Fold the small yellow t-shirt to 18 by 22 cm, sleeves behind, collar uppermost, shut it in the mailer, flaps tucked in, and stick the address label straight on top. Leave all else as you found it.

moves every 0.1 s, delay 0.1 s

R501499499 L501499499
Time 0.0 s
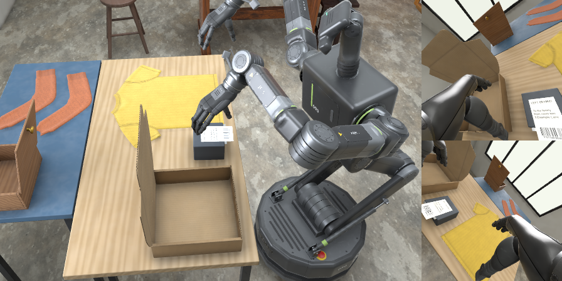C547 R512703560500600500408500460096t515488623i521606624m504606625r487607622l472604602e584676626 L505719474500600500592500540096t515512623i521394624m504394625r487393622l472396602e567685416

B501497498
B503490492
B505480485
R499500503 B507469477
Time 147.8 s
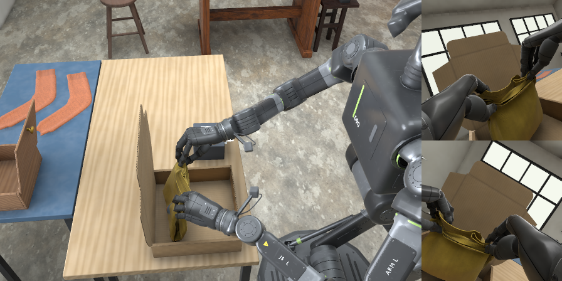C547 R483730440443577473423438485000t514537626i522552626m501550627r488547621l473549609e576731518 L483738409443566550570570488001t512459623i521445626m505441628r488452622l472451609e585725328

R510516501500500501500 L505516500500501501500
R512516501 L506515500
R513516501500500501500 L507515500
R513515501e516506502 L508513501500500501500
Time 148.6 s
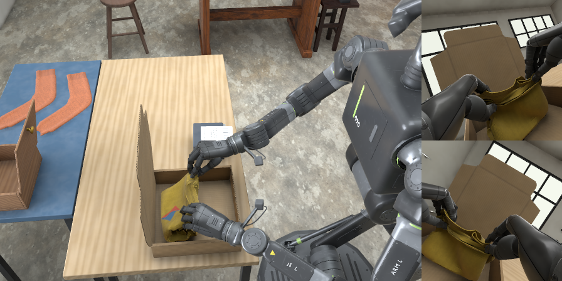C547 R492744441440576473425436485000t514537626i522552626m501550627r488547621l473549609e590737518 L489751409442564550568572487001t512459623i521445626m505441628r488452622l472451609e596735335

R517514501 L514511501499500502500
R516514501500500502500 L513510501
R514513502 L511509502500500502500
R512511501500500502500 L509508501500500502500
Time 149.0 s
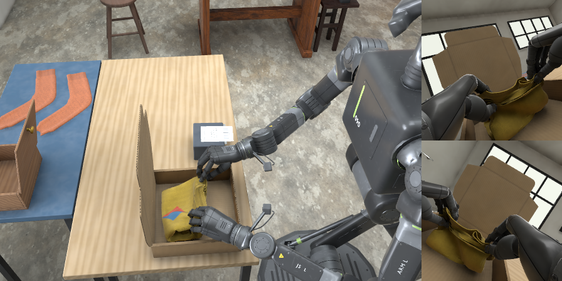C547 R499750441438574473427434485000t514537626i522552626m501550627r488547621l473549609e599740517 L494755410440563550566573486001t512459623i521445626m505441628r488452622l472451609e604739340

R510509501 L508508501500500502500
R508508501500500501500 L507506500
R506506501500500501500 L506504500500500501500
R504504500 L504502500
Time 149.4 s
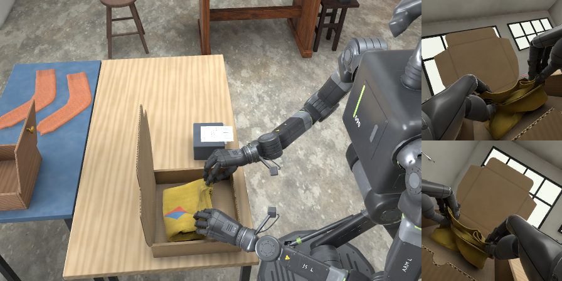C547 R503754441437573473428432485000t514537626i522552626m501550627r488547621l473549609e605741515 L498758410439562550565575486001t512459623i521445626m505441628r488452622l472451609e609742344

R503503500500500501500 L503502500
L501501500
hold
hold
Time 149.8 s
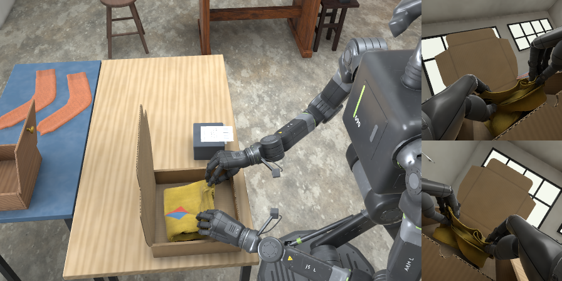C547 R504755441436572473429431485000t514537626i522552626m501550627r488547621l473549609e607742515 L499759410439561550564575487001t512459623i521445626m505441628r488452622l472451609e611742345

hold
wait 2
L498499499
hold
hold
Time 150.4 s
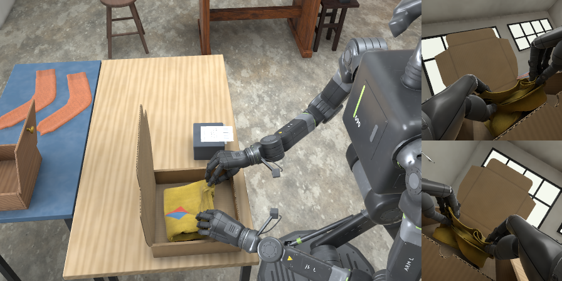C547 R504755441436572473429431485000t514537626i522552626m501550627r488547621l473549609e607742515 L498759410439561550564575487001t512459623i521445626m505441628r488452622l472451609e610742344

L500500500
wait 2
R498497500 L498497500500500501500
R495493500 L497494500
R492487500500500499500e484495506 L494490499500499501500
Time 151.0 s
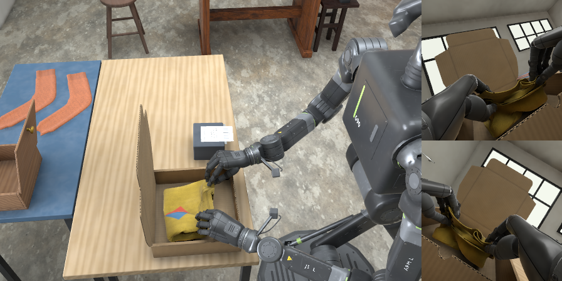C547 R504754441436572473429431485000t514537626i522552626m501550627r488547621l473549609e606742515 L498758410438561550564576487001t512459623i521445626m505441628r488452622l472451609e610742345

R489484499e480494507 L492487499499499501500
R487481499500500499500e477493506 L491484500499499501500
R486479500 L490482500499500502500
R485478500500500499500 L489481499500500502500
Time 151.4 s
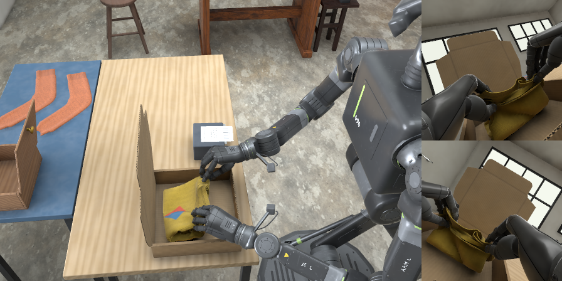C547 R499748441437573473428432486000t514537626i522552626m501550627r488547621l473549609e599740517 L495753410436560548563577487001t512459623i521445626m505441628r488452622l472451609e607741343

R485478499 L488481499500499502500
R485476499500500499500 L488479499500499502500
R485474499 L488477499500500502500
R485473500500500499500 L487476499499500503500
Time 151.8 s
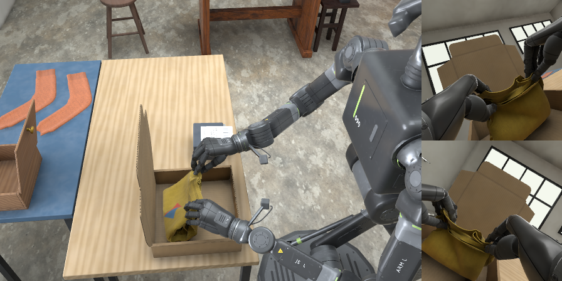C547 R492737441438574473427433486000t514537626i522552626m501550627r488547621l473549609e587736518 L489743410434558548560579487001t512459623i521445626m505441628r488452622l472451609e599738339

R484473500 L486475499499500503500e480488489
R484475500 L486477499500500503500e480488490
R485479499 L486481498500500503500e483491494
R485487499500500499500 L486488499e487496501
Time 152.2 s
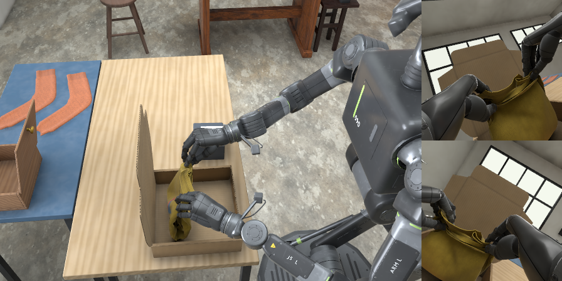C547 R485728441438574473427434486000t514537626i522552626m501550627r488547621l473549609e578732518 L483735410432555548557581487001t512459623i521445626m505441628r488452622l472451609e591734336

R484493499 L485494499500500502500e489498506
R483499499500500499500 L482500498e490500510
R483502499 L481503498500500501500
R485505499500500499500 L483505498500500501500
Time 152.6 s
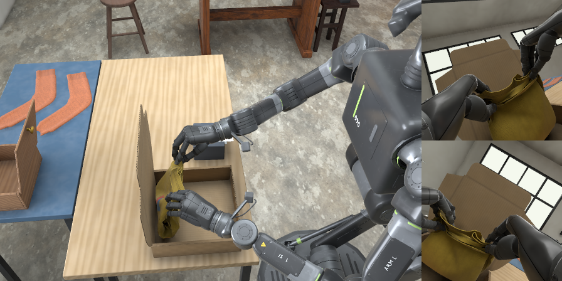C547 R478727440440575473426435486000t514537626i522552626m501550627r488547621l473549609e573729516 L476734409431554548555582487001t512459623i521445626m505441628r488452622l472451609e587733340

R489507499 L487507499
R495509499 L493508499499500501500
R499510500 L498510499
R501511501 L500512500
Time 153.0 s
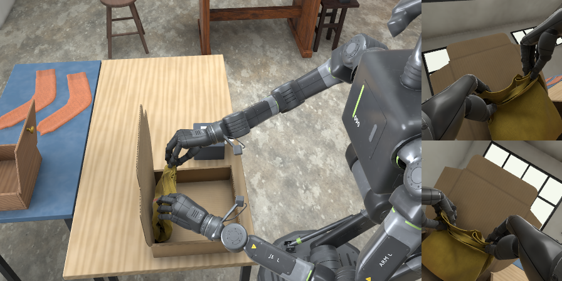C547 R475731440440575473425435486000t514537626i522552626m501550627r488547621l473549609e572730515 L471738409430554547554583486001t512459623i521445626m505441628r488452622l472451609e586735345

R502512501 L501512500
R502510500e503502500 L501510500
R502507500 L501508499
R501503501
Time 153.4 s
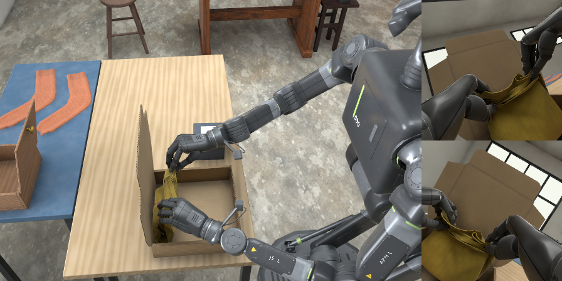C547 R475736440440575473425435486000t514537626i522552626m501550627r488547621l473549609e574731514 L471743409430554547554583486001t512459623i521445626m505441628r488452622l472451609e588738349

R501501501
R501499500
L501499500
hold
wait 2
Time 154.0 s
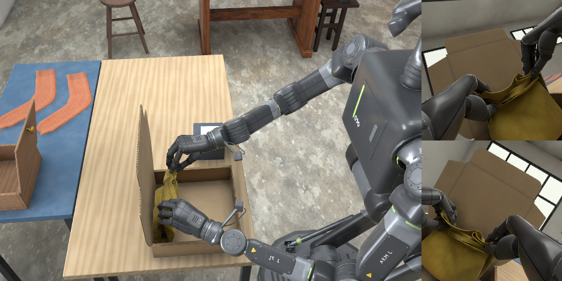C547 R475736440440575473425435486000t514537626i522552626m501550627r488547621l473549609e574731514 L472743409430554547554583486001t512459623i521445626m505441628r488452622l472451609e588738349

R502498500 L501498500
L502498499
R502498500
hold
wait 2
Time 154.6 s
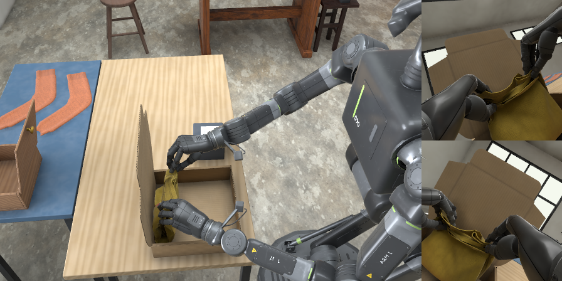C547 R475736440440575473425435486000t514537626i522552626m501550627r488547621l473549609e574731514 L472743409430554547555583486001t512459623i521445626m505441628r488452622l472451609e588738349

hold
R502500501 L502500500
R504502501 L503502501
R506504501 L504504501501500499500
R507505501 L506505500
R509507501500500501500 L508507500500501498500
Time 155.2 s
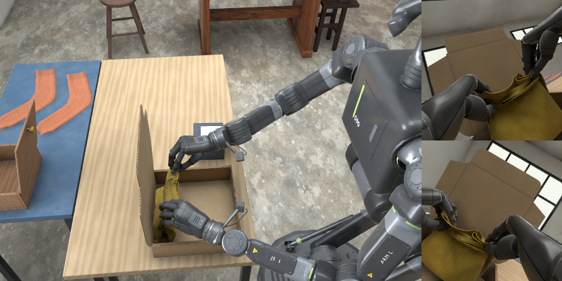C547 R477738440440575473425435486000t514537626i522552626m501550627r488547621l473549609e576732515 L473745409431554548555582487001t512459623i521445626m505441628r488452622l472451609e589739350

R511508501 L509508501500501498500
R512509501 L510508500500500498500
R513509501501501501500 L512508501500500498500
R514509501 L513508500500500498500
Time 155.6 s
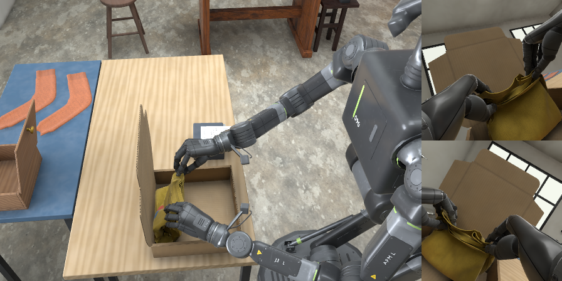C547 R482742441439575473426434486000t514537626i522552626m501550627r488547621l473549609e582735515 L477748409433556548558581487001t512459623i521445626m505441628r488452622l472451609e593739348

R514509500500500501500 L514507501
R514508501 L514506500500500498500
R515508501 L515506501
R515508501 L515506501500501498500
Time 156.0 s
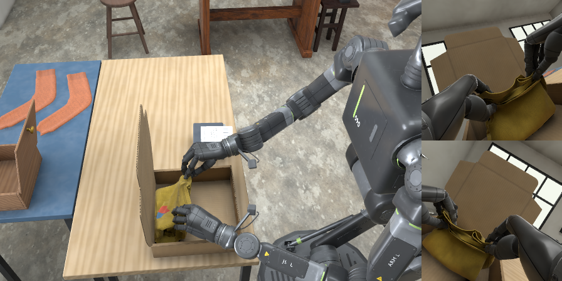C547 R487745441438574473426434486000t514537626i522552626m501550627r488547621l473549609e588738515 L483751410434558548560579487001t512459623i521445626m505441628r488452622l472451609e597740347

R514509501500500501500 L515507501500500498500
R514508501e515504502 L514506500
R515508501e514503502 L514506501500500499500
R515508501500500501500e515503501 L514505501501501498500
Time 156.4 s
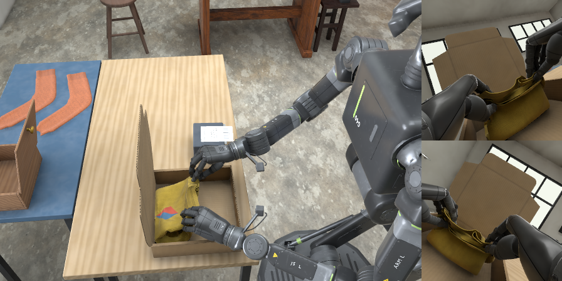C547 R493749441438573473427433486000t514537626i522552626m501550627r488547621l473549609e594739515 L489754410435559548561578487001t512459623i521445626m505441628r488452622l472451609e603742347

R514508501 L514505501
R513507501 L513504501500500499500
R513506501 L512504501500500499500
R511505501 L510504501500500499500
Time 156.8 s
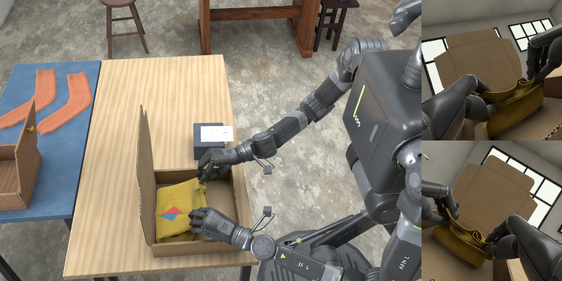C547 R499752442437573473428432486000t514537626i522552626m501550627r488547621l473549609e601741515 L494757410437560549563577487001t512459623i521445626m505441628r488452622l472451609e607742346

R509504501500500501500 L509503500500500499500
R507503501 L507502500
R505502500 L505502500500500499500
R502501500
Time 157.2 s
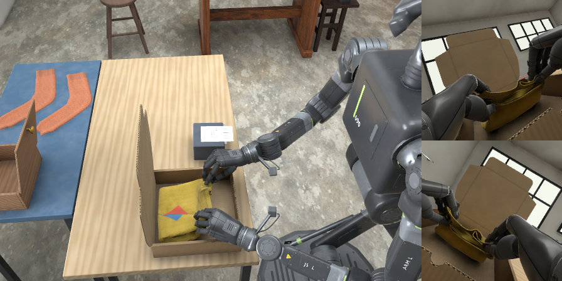C547 R502754442436572473428432486000t514537626i522552626m501550627r488547621l473549609e605741514 L498758411437561549564576487001t512459623i521445626m505441628r488452622l472451609e610743346

hold
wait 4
R499500500 L499500499
hold
hold
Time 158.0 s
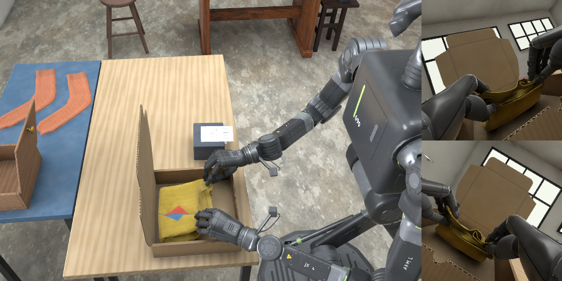C547 R502754442436572473428432486000t514537626i522552626m501550627r488547621l473549609e605741514 L498758410438561549564576487001t512459623i521445626m505441628r488452622l472451609e610742346

hold
R501500501 L501500500
R503500501500500499500 L503500500500500499500
R504501501500500498500 L505500501500500498500
R505501500501500498500 L505500500500500497500
R506501500501500498500 L505501500500500497500
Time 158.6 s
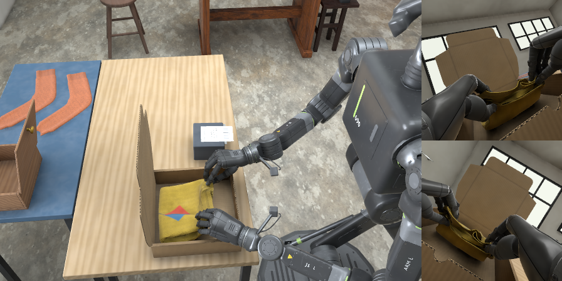C547 R503755442438573473427433486000t514537626i522552626m501550627r488547621l473549609e606741515 L499758411439562549565575487001t512459623i521445626m505441628r488452622l472451609e610742344

R506501500500500498500 L505500500500500497500
R505501501500500498500 L505500501
R503500501500500498500 L504500500
L502500500499500499500
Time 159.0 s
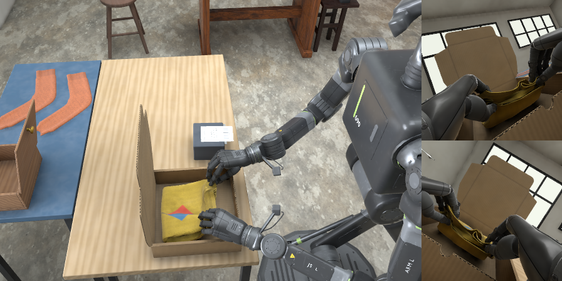C547 R506755442439575474425435486000t514537626i522552626m501550627r488547621l473549609e606741516 L501759411441564549568573487001t512459623i521445626m505441628r488452622l472451609e611741341

R500499500
hold
R500500500
L500500500
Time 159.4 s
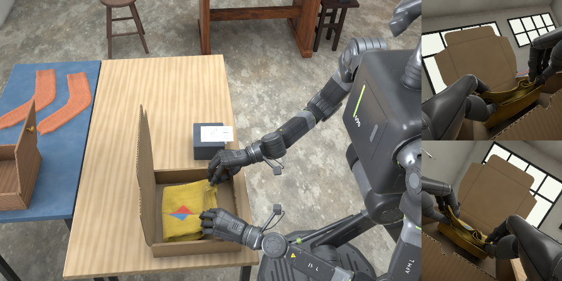C547 R506755442440575473425435486000t514537626i522552626m501550627r488547621l473549609e606741516 L501759411441565548568572487001t512459623i521445626m505441628r488452622l472451609e610741341

Rt506540480i497478490m504488494r500502500l499502500 Lt507468483i498520490m499515492r500503498l500498500
Rt503521490i498493496m503499496r499508501l500506500 Lt505485493i499507495m499506495r500494500l499493501
Rt501497498i499509499m500512500r499520502l499516501 Lt503506500i499492499m499495498r500487501l499483501
Rt499488499i500514499m498514499r500515501l500517500 Lt502515502i498488500m501492498r500485500l500482500
Rt500485500i500515499m498515499r501508499l500511500 Lt502517502i499489500m501493498r501488499
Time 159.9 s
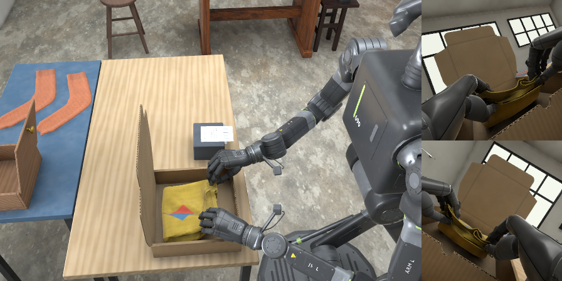C547 R506755442440575473425435486004t515538624i521557626m504558626r487560623l472560610e606741516 L501759411441565548568572487008t514462623i521440625m504437626r487443622l471440610e610741341

Rt500489500i500509500m499508499r501505499l501507499 Lt501514501r500491499l501494499
Rt500497500i500502500m500502500r500504499 Lt500504500i500498500m500499500r500495500
Rl500502500 Lt500499500
Lt499497500i500501500
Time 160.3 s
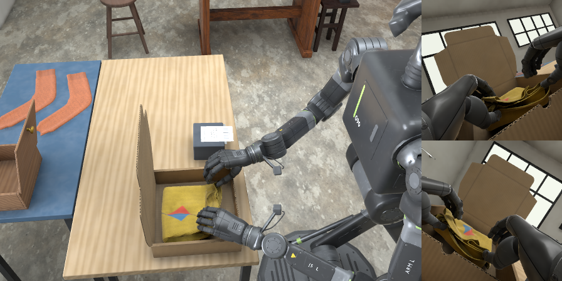C547 R506755442440575473425435486027t515525624i521568625m504568625r487568621l473570609e606741516 L501759411441565548568572487029t516476624i521432626m504432625r488432621l472431609e610741340

hold
hold
Lt500499500
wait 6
R502499500 L502499499
R504498500 L504497499
R507498501 L508496498
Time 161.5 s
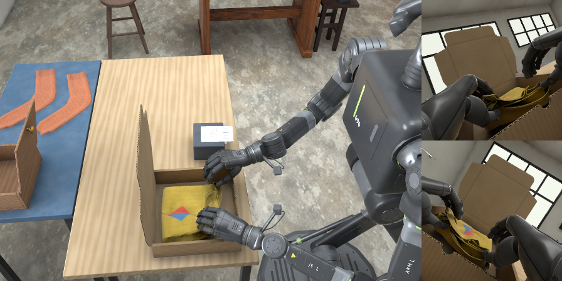C547 R506755442440575473425435486026t515526624i521567625m504567625r487568621l472570609e607741517 L502759411441565548568572487027t515474624i521433625m504432625r488432622l472431609e611740340

R509498502 L510495498
R511496502 L512493497
R511494502 L514492497
R512494503 L515492497
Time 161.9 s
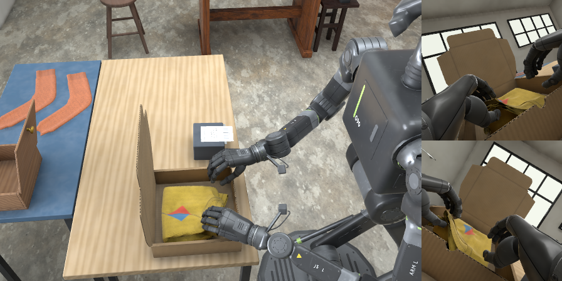C547 R510754443440575473425435486026t515526624i521567625m504567625r487568621l472570609e610740518 L506756410441565548568572487027t515474624i521433625m504432625r488432622l472430609e614739337

R512493503 L516492497
R511492504e505496509 L515491497
R510492504 L515490497
R509490505 L514488497
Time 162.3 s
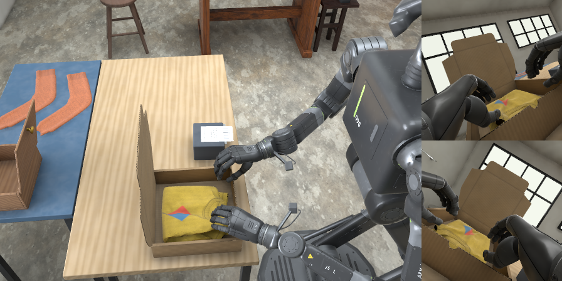C547 R515751444440575474425435486026t515526624i521567625m504567625r487568621l472570609e613739521 L513753408441565548568572487027t515474624i521433625m504432625r488432622l472430609e619738333

R509488505 L514486496
R508486506 L513484495
R508484506 L513483495e504489484
R506484506 L511482496
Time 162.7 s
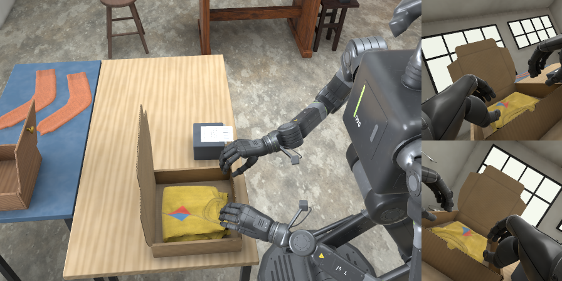C547 R519746446440575473425435486026t515526624i521567625m504567625r487568621l472570609e615737525 L519747406441565548568572487027t515474624i521433625m504432625r488432622l472430609e623734327

R505486506 L509484496
R503489505 L506488497
R501491503 L504490498
R500495501
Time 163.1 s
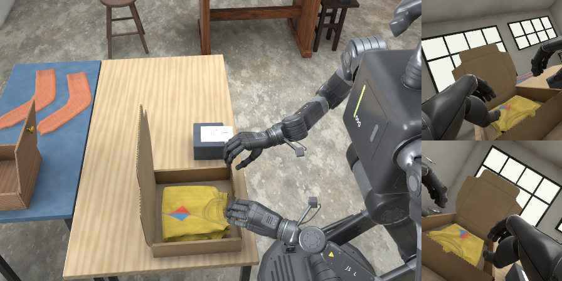C547 R522741449440575473425435486026t515526624i521567625m504567625r487568621l472570609e615735528 L523741405441565548568572487026t515474624i521433625m504432625r488432622l472430609e623731323

L500498499
hold
hold
hold
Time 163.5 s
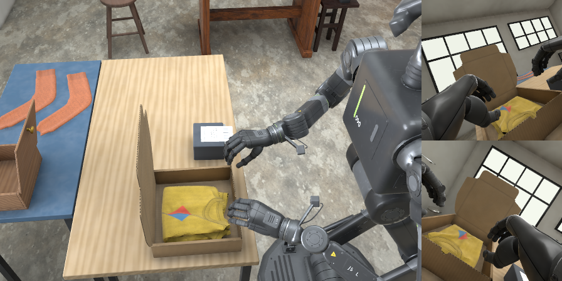C547 R522740449440576473425435486026t515526624i521567625m504567625r487568621l472570609e615735528 L523740405441565548568572487026t515474624i521433625m504432625r488432622l472430609e623730323

hold
hold
R498500500 L498500501
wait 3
Li500499500
Lt515494500i501490501m500495502r500499500
Lt539477492i502465498m499476504r499488502l499495500
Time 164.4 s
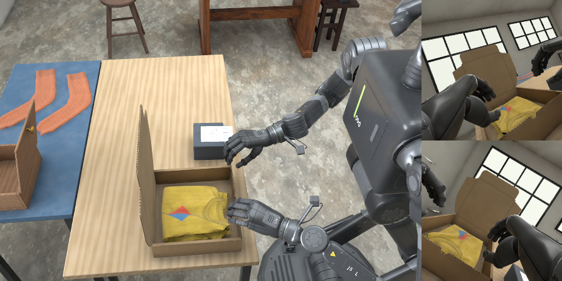C547 R522740449440575473425435486026t515526624i521567625m504567625r487568621l472570609e614735528 L523740405441565548568572487027t516474625i521432625m504432625r488432622l472430609e623731323

Lt549458477i504441484m499442497r497460500l495485499
Lt535444462i504443475m500431482r496444490l491465490
Lt502443456m501443472r497445478l490457481
Lt491464470l494469482
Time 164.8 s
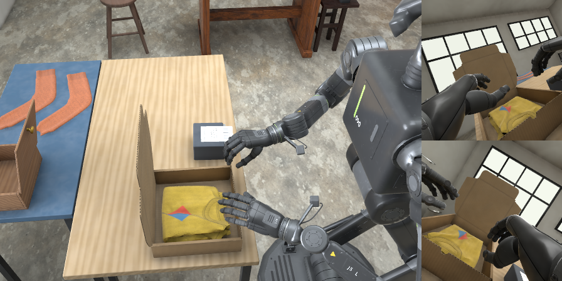C547 R522740449440575473425435486026t515526624i521567625m504567625r487568621l472570609e614735528 L523740405441565548568572487044t569434603i525375613m503376624r485393622l467413608e623731323

Lt487483487i501492493r499486490l498485489
Lt493494496i501495495r499492493l499494494
Ri500501500 Li501496496r499494494l499496495
Rt515505500i501511501m500505501r500501500 Lt498499500l499496495
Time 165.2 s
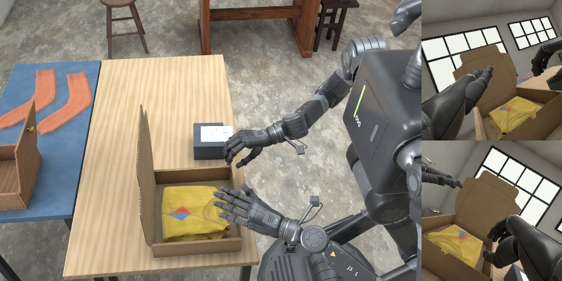C547 R522740449440575473425435486026t515526624i521567625m504567625r487568621l472570609e614735528 L523740405441565548568572487029t557397574i527358598m504347602r482358601l461380589e623731323

Rt539525492i502536498m499528504r499513503l499504500 Lt499500501l499497496
Rt549544477i504559485m499560496r498539500l495515499
Rt534557461i504556475m500571480r497556490l490536489
Rt502557456i503535479r497555478l490543480 Lt501500500
